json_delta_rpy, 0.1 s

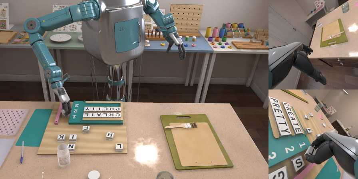R 190 -512 70, 0 0 -100, 99 -16 0, 32, tips 15 23 124, 21 70 126, 4 71 125. L 368 180 289, 0 0 -100, -100 0 0, 96, tips 15 12 123, 21 -106 124, 4 -106 125. Base. Camera 1261 -1027 960, -60 59 -54, 67 74 5

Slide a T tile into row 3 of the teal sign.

{"right": {"position": {"x": -1.4, "y": 3.1, "z": 0.4}, "rotation": {"roll": 0.2, "pitch": 0.2, "yaw": 3.9}, "grip": 0.18, "index": {"index_x": 0.2, "index_y": 1.1, "index_z": 0.3}}}
